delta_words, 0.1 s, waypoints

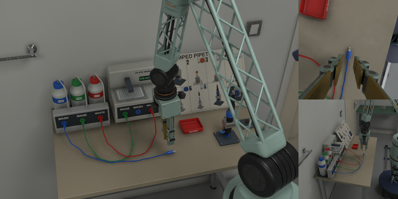R 85 1130 1225, 9 100 3, 33 0 -94, 30. Camera 1230, 0 60 80, 100 0 0

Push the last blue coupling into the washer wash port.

R down 24 ccw 1
